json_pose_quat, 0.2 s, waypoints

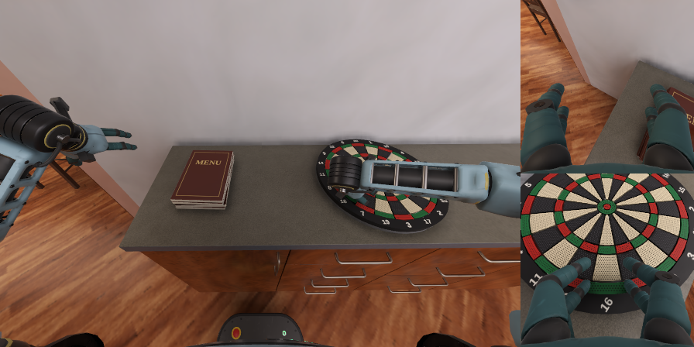R 484 -312 68, 38 -54 -75, -80 -60 4, 42, tips 19 -29 131, 19 29 131, -19 32 131, -19 -32 131. L 510 434 218, 61 35 -71, 50 -87 0, 112, tips 19 66 131, 19 -66 131, -19 -66 131, -19 66 131. Base. Head 0 47. Camera 133 0 523, 68 0 -73, 0 -100 0
{"right": {"position": [0.484, -0.312, 0.068], "rotation": [0.173, 0.840, -0.411, 0.309], "gripper": 0.042, "thumb": [0.019, -0.029, 0.131], "index": [0.019, 0.029, 0.131], "middle": [-0.019, 0.032, 0.131], "ring": [-0.019, -0.032, 0.131]}, "left": {"position": [0.510, 0.434, 0.218], "rotation": [0.097, -0.892, -0.239, -0.370], "gripper": 0.112, "thumb": [0.019, 0.066, 0.131], "index": [0.019, -0.066, 0.131], "middle": [-0.019, -0.066, 0.131], "ring": [-0.019, 0.066, 0.131]}, "base": [0.000, 0.000, 0.000], "head": [0.000, 0.821]}

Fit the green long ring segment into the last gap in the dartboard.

{"right": {"position": [0.485, -0.316, 0.058], "rotation": [0.152, 0.843, -0.419, 0.301], "thumb": [0.019, -0.029, 0.132], "middle": [-0.019, -0.009, 0.115], "ring": [-0.019, 0.008, 0.115]}, "left": {"position": [0.510, 0.435, 0.218]}, "head": [-0.011, 0.821]}
